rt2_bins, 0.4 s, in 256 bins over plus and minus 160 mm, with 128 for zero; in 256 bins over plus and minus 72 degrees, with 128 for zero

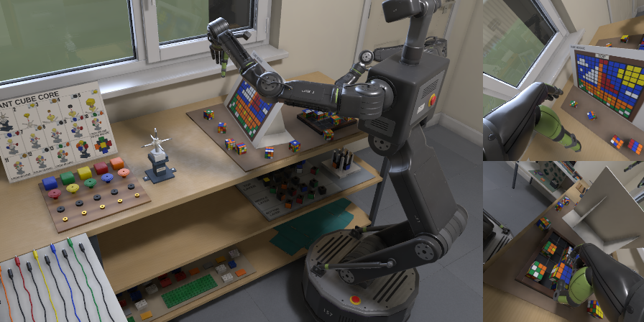R 385 -271 95, 1 0 -100, 29 96 0, 18, tips 17 24 107, 17 70 107, 7 45 63, -10 42 56, -22 41 51. L 651 254 339, 0 -1 -100, -67 74 -1, 96, tips 15 12 123, 21 -106 124, 4 -106 125, -13 -107 122, -28 -104 102. Base. Camera -529 1457 1086, 54 -61 -58, -73 -68 3

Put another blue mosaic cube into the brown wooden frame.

0 125 128 123 128 128 129 248 128 128 128 128 128 128 128 128 128 128 128 128 128 128 128 128 128 128 128 128 128 0 128 128 128 128 128 128 128 128 128 128 128 128 128 128 128 128 128 128
